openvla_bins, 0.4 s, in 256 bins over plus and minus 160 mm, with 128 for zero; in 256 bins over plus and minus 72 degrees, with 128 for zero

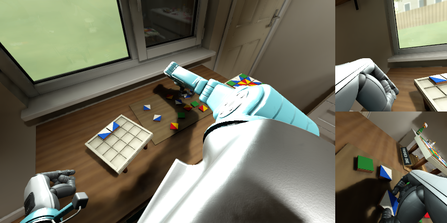R 122 -93 838, -2 69 72, 98 -11 14, 20, tips 17 21 107, 17 70 107, 6 43 70. L -280 181 383, 1 6 100, 89 46 -4, 0, tips 21 -44 80, 18 -47 124, 6 -43 74. Base. Head -57 47. Camera 1338, 0 -69 -73

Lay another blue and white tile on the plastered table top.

92 130 72 128 105 104 15 128 129 128 128 127 128 128 128 126 128 128 128 128 128 128 0 128 128 128 128 128 128 128 128 128 128 128 128 128 128
